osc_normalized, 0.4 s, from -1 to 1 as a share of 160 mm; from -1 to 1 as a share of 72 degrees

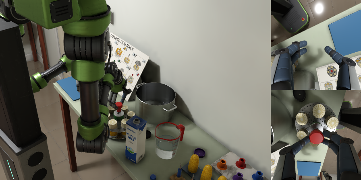R 384 -37 1026, 0 0 -100, -100 -4 0, 31, tips 0 -24 145, 12 25 146, -12 23 146. L 363 241 1004, 0 0 -100, 64 77 0, 48, tips 0 33 145, 12 -32 146, -12 -32 147. Base. Camera -398 -859 1902, 61 55 -57, 69 -72 3

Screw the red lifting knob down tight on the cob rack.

[0.000, -0.005, -0.003, -0.003, -0.002, -0.530, 0.74, 0.000, -0.009, 0.008, 0.000, 0.000, 0.000, 0.000, 0.009, 0.003, 0.002, 0.000, -0.001, 0.000, 0.000, 0.000, 0.24, 0.000, 0.000, 0.000, 0.000, 0.000, 0.000, 0.000, 0.000, 0.000, 0.000, 0.000, 0.000]
